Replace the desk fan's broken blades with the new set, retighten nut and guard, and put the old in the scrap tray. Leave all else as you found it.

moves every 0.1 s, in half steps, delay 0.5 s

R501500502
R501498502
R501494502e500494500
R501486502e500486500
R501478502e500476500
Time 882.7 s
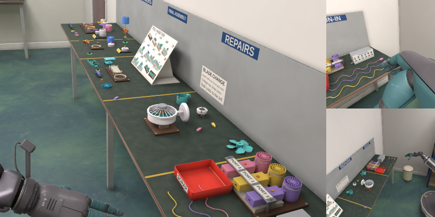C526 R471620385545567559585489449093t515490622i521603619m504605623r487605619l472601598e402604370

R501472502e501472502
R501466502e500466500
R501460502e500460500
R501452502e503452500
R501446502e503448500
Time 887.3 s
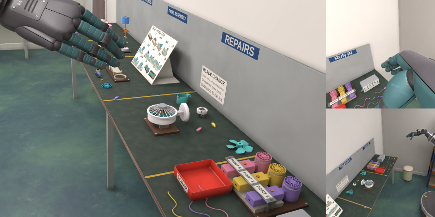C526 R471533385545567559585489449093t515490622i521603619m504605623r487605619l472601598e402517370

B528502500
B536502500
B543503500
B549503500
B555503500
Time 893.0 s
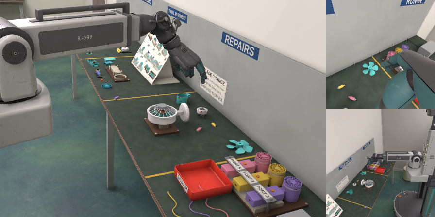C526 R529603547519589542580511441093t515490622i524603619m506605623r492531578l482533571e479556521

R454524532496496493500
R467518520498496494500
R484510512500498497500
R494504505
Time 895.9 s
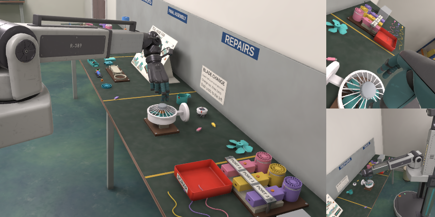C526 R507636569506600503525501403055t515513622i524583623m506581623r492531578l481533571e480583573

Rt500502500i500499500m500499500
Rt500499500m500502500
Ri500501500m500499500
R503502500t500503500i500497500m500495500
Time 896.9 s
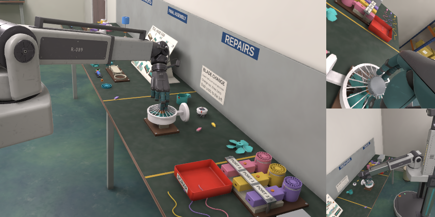C526 R508645569500600500514500401045t515517622i524579623m506576623r492531578l482533570e487591576

Rt500504500
R501502502t500504500
Rt500504500
Rt501513496i499488498m500492498r500500498l500500499
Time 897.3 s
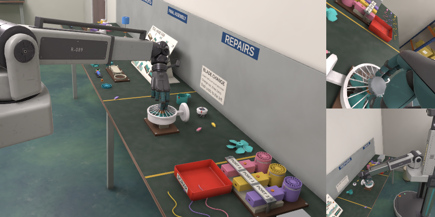C526 R509645569500600500514500401038t515521622i524573623m506575623r492531578l482533570e487591576

R502500499500498500500t503528489i498479496m499483495r500499496l501499496
R502500499500496500500t505541478i497471492m499476491
R502500499500490500500t505539480i496473493m499479492r500499496l502499496
R503500500500482500500t504536482i496476493m500481493r500499496l502500496
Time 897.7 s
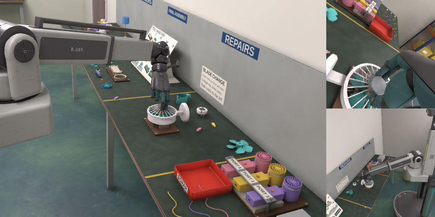C526 R509645569500600500514500401035t515525622i524574623m506576623r492531578l482533570e487591577

R503500500500474500500t505539479i496474492m500479492r500499496l502500496
R502500499500468500500t505543475i497470490m500477490r500499496l501499496
R503498500500466500500t504544473i496469490m500476490r500499496l500499496
R503498500500466500500t501544473r500499496l500499496
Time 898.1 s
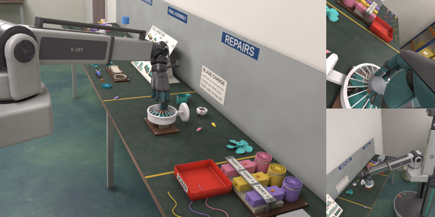C526 R509646569500600500517500401030t516527622i525571623m506573623r492530575l482532567e487591576

R504498502502466499500r500499496
R504498502502466499500i497468489r500499496l500500498
R504498502500468500500t497543474r500500496
R507498502500478500500
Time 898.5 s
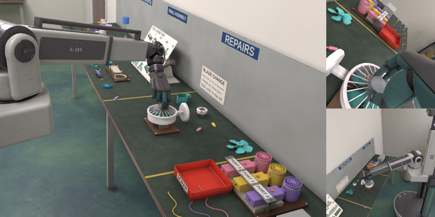C526 R508646569500600499536500407028t521528621i526570623m505571622r492529571l484531562e482591574

Rt493542474i488476492m503478490l501501499
hold
Rm503477489r500501497
R502498499500496500500
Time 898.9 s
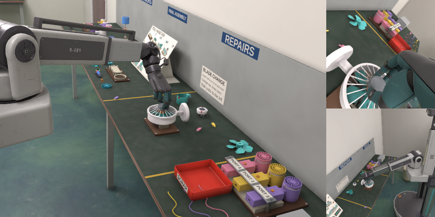C526 R508646569500600500556500417025t525529621i530569623m503570622r492528567l483530558e477591570

R499498496500486500500
R499498496501474502500t496541475m503473488l500500501
R499498496501468502500
R499496496500466500500
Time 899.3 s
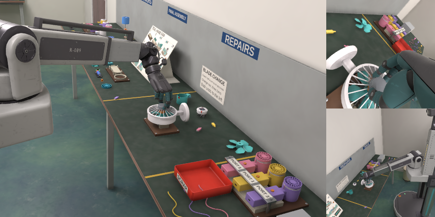C526 R509646570500600499561500421024t521530621i528566622m503572622r492529565l484531556e476591569

R497496497500466500500t493542474i494476491m499476489r499500499
R497496497500468500500m497477490
R496496493501480502500
Rt500541474
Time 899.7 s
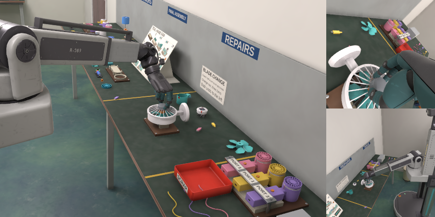C526 R509646570500600500570500429024t522530621i527566623m506572623r493529564l483531556e474591567

hold
R495496491500498500500
hold
Rt499534481m497476490
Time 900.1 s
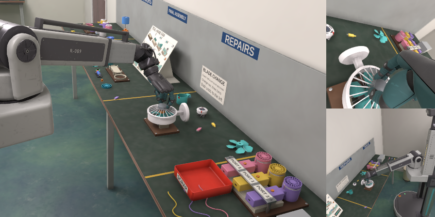C526 R510646570500600499584500446021t522531620i524563622m509572622r492529564l483531556e471590563

R495496491t498531484i498490496m498485494r500500499
Rt497505502i500518499m498501498r499503515l501500506
Rt493465504i501547491m500531495r496529544l498508529
Rt492437491i498558482m498551486r494573548l491546545
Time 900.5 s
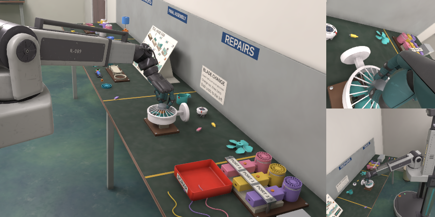C526 R509646570500600500585500448020t524532620i524564622m508572622r492529564l483531556e470590561

Rt493438484i498549478m497551484r496594522l484582524
Rt498460481i496525484r500573498l488581496
Rt497482488i498510492l495552478
Ri499503497m500506496r501512493l499520482
Rt499498497m500503497r500508494l500507491
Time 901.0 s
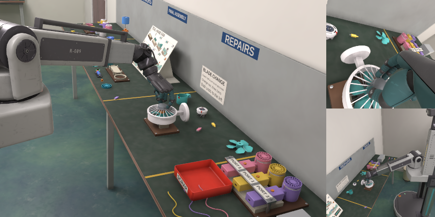C526 R509645570500600499586500448037t524528623i525581621m507579621r491533581l484531565e470590561

R503502500500502500500i500498502m500498502r500501500l501500500
R503514497500516500500t500503501i500496504
R503526497500534500500t500506504i500497502m500497502
R503532497500542500500t500500499i500499501m500499501r500500501
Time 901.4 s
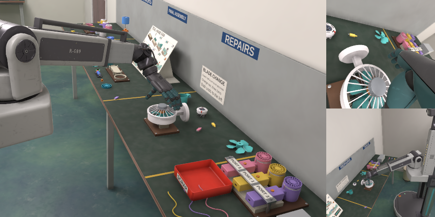C526 R509645569500600500585500448093t516465609i521629600m504629606r488624605l468616586e470590561

R503532500500544500500t500501500i500499501m500499501r499500500
R503526500500532500500t500508505i500495504m500497502
R502520499501516502500t500501501i500499501m500499501
hold
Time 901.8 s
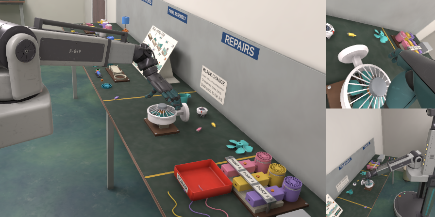C526 R509646569500600500583500444093t515464606i521628601m504629606r488629603l469621580e471591562

R502502499m500501499
hold
hold
Rt500501500i500499501m500499501r501499501l501499501
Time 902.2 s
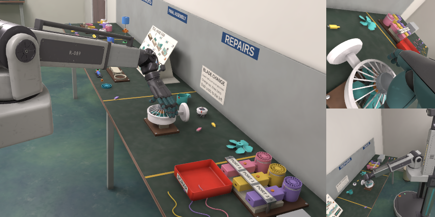C526 R509653569501600500563500422093t515468608i521626603m504627607r487628604l469621581e475597569

Rt500505503i500495504m500496504r501496504l502497504
Rt500505504r500495504
Rt500504505i500495504m500495504r500495504l501497503
Rt500504504i500496503m500495504r500494504l501496504
Rt500505504i500496504m500495504r500495504l501496504
Rt500501501i500496503m500495503r500496503l501498502
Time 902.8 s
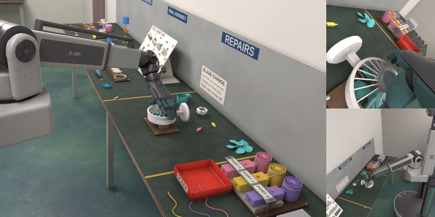C526 R509654569500600500561500421093t515467608i521626603m504627607r487628604l469620582e476598569

Rt500499499i500495504m500495504r500496503l500498503
Rt500504501i500496502m500498501r500495504l500496503
Rt500506503i500495502m500498500r500495503l500495505
Rt500509505i500494502m500497500r500496503l500495504
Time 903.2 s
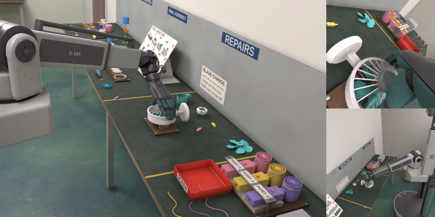C526 R509654569500600500561500421093t515472613i521620608m504621612r488622609l471616586e476598569

Ri500493503m500496501
Rm500495502
R502500499500500500500t499506503i500492504m500495502r500495502l500499501
Rt498507503i499491504m500494502
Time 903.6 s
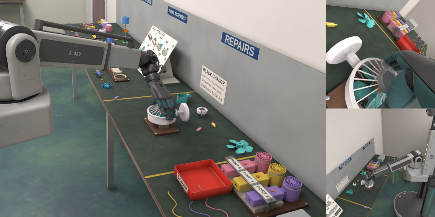C526 R509654569500600500561500421093t515473613i521617611m504618616r488616613l471613590e476598569

Rt498510504i499490505m500494503r500495502l500498501
R501502502t498512504i499489505m500493503r500497501l500498501
Rt498513504i500488505m500492503
Rt499513504
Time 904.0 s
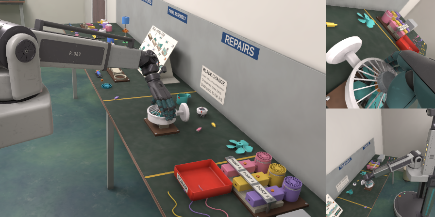C526 R509654569500600500561500421093t516477616i521616611m504617615r488614615l471608594e476598569

Rt492511504i500492505m500493506r500493504
Rt479511501m500484505r500486504
Rt480515503i500492505m500484505
Rt484525503r501488503
Rt487526503m501486503
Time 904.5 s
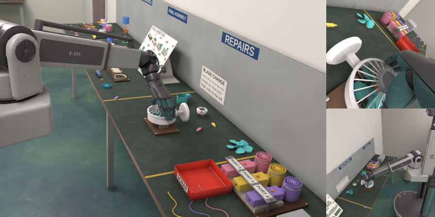C526 R509654569501600500561499421093t515478617i521615612m504616617r487613615l471605596e476598569

Rt489526504
Rt489523504i500491505m501484504r502487504
Rt488522503
Ri500489505
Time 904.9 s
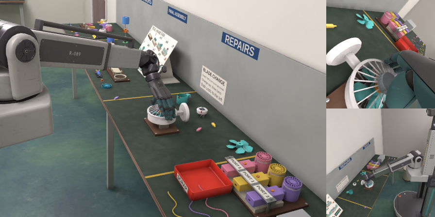C526 R509654569501600499560499420093t511477616i521615614m503615619r486611616l471605596e476598569

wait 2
R500502497503490503500
R500502497503484503500
R500502497503480503500
R500502497503478503500
R500502497503476503500
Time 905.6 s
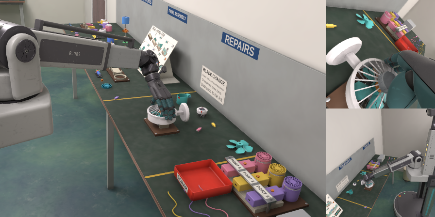C526 R509654569501600499560498420093t511480616i521617613m503617618r486612615l471605596e476598570

R500502497503474503500
R500502497503470503500
R500502497503464503500
R500502497503460503500
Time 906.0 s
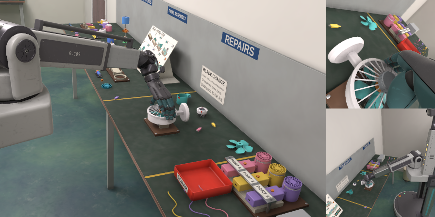C526 R509654569501600499566498425093t512480616i521617613m503617618r486612615l471605596e474598568

R502502496503460503500
R500502494501460504500
R500502494501462504500
R502502496501462504500
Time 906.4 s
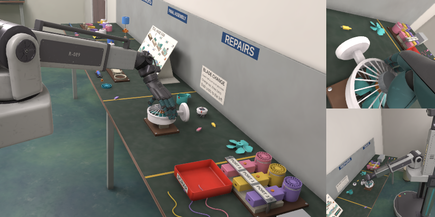C526 R509654569501600499578498438093t512480616i521617613m503617618r486612615l471605596e472598564

R503500495503464503500
R503500495503478503500
hold
hold
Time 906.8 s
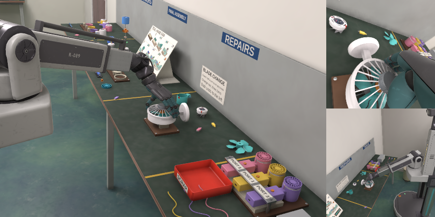C526 R509654570501600499593498462093t510480616i522617613m504617618r487613615l471605596e468598557

Rt492516503i499492504m500487504r501490504
R505498496t497505501i500497501m500496501r500497501
Rt500499500i500500499m500501500r500500499
R505498496i500501499m500500499r500500499l500501499
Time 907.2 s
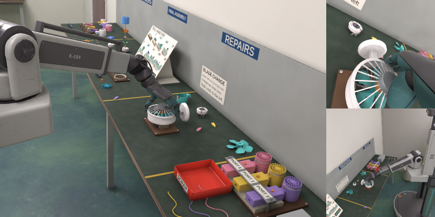C526 R509654570502600500599498484093t509480616i522616613m504617618r487613615l471605596e467597551

R505490496t498499499m500500499r500501500l500502499
R503478497500502503500t498499499i500501500m500501499r500501500l500502499
R503464500500512503500t498497498i500503498m500503498r500503498l500503498
R501458502500526503500t500494496i499505495m500505495r500507495l500507494
R503460503500542500500t503491494i499507493m499506494r501508494l500508492
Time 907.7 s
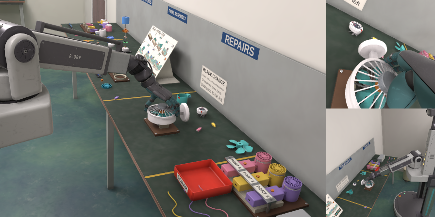C526 R509654569501600500599499485093t511479616i523617612m505619617r487614614l471605596e467597550

R501468502500552500500t505489493i499506493m499506493r501509493l498510490
R501482502500536500500t506493495i500503496r500507495l498507492
Rt503498498r500504497l499504496
Rt501501499i500499500l500502498
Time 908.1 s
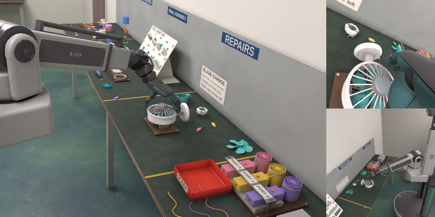C526 R509648569500600500598500478093t510477615i522620611m505620616r487616613l471608594e467593551

hold
hold
Rt501502503i500497503m500498501r500499501
Rt502506508i501491509m501493506r499480509l500494507
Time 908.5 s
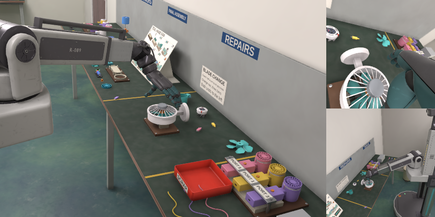C526 R508643570500600500588500452093t514467609i522626604m504627608r487626605l469619583e469588559

Rt502514512i502484513m502486511r500440508l503466521
Rt502518511i502483512m502482513r502418488l507433514
Rt502515506i501487507m502485509r504428467l511423486
Rt499509503m501491505r504460465l509446472
Rt499503500i500497501r502485479l505476474
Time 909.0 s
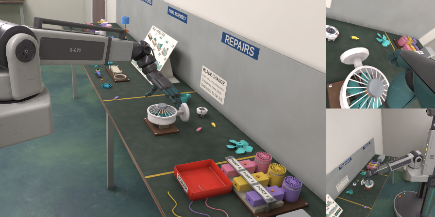C526 R508643570500600500588500452093t514468609i522624604m504627608r487627605l469620582e469588559

Rt498501500r501496492l502495491
Rt499503499i500498500m500497500r500499497l502497494
R504502499t499506500i500495502m500494500
R504506499t500509499i500493502m500491500l502499496
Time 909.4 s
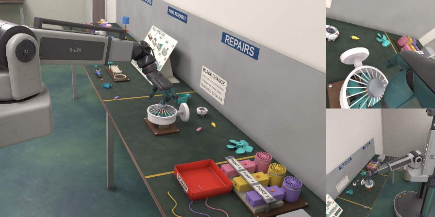C526 R508643570500600500588500452093t517485622i524607618m506609621r489546601l476557599e469588559

R503508497t500510500i500491503m500489500
R502506499t500511500i500493502m500489500
R502506499t500511500i500493501m500489500
R502506499t500511500i500492501m500489500
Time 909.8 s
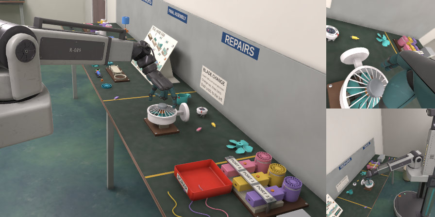C526 R508643570500600500588500452093t515490622i523603619m506605623r491532579l480533575e469588559

R502506499t500509500i500491501m500489500
R503504500t500507500i500491501m500495500
R503504500t499505500m500495500
Rt499505500m500497500
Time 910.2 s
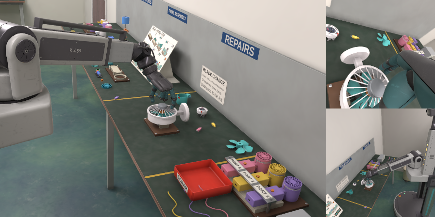C526 R509644569500600500588500452077t515501622i523594622m506593623r491532579l481532571e469589559

Rt500498500
R502500499t500499500
Rt500501500
hold
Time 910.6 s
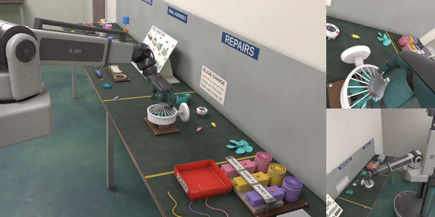C526 R509645569500600500588500452054t516513622i523584623m506581623r491532579l482532571e469590559

Rt501510498i500499500m500494499r500499498l501500499
Rt500500499i500504500m500499500r500500499l501500500
Rt500499500i500500499m500501500
Rt499498501i500500499m500501501
R502500499t500501501i500499500m500497501
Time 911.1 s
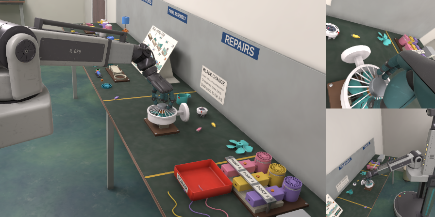C526 R509645569500600500588500452048t515516622i523581623m506578623r491532579l482532571e469590559

R500500497500498500500t500503500i500497500m500495500
R500500497500480500500t500504500i500494500m500494500
R502500499498458501500t500504500i500497500
R502498499498432501500i500496500m500499500
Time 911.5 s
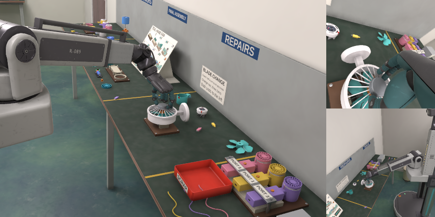C526 R509645569500600500588500452046t515518621i523582623m506577623r491532578l482532570e469590559

R500498500501412502500t500503500i500495500m500500499
R500496500503404500500t500499500
R502496499503402500500i500494500
R503498497503406500500i500495500
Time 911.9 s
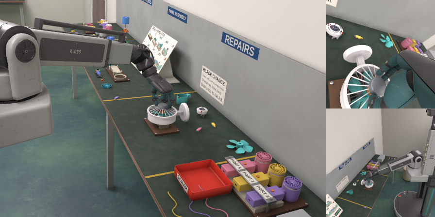C526 R508645569500600500592500462039t515521622i523577623m506573623r491532578l482532570e469590557

R503498497503412500500i500495500
R503498497502414499500t500510498i500495499m500496499r500499499l501500500
R504498499500414500500t502521494i499490498m500490497r500499496l501499497
R504498499501410502500t503531489i498484496m500485495l502499496
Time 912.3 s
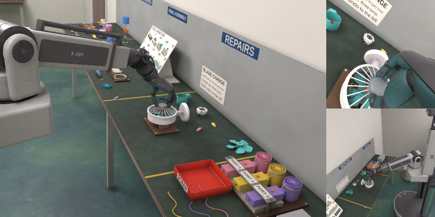C526 R508645569499600499597501526036t515522622i523573623m506573623r491532578l482532570e467589542

R503498500503404503500t501529489r500499496
R503498500503402503500t500529489i498483496r500499496l502500496
R504498502500400503500t499529489r500499496l501499496
R504498502500400503500r500499496
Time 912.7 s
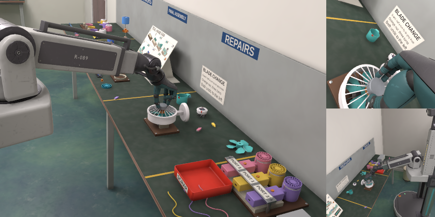C526 R508645569500600499560501580033t516523622i524570623m506571622r491531578l482532570e476588529

R504498502501402504500r500499496l501500496
R504498502501420504500
R503498503501458502500t498528489r500499496l501500497
Rr500499496l500500497
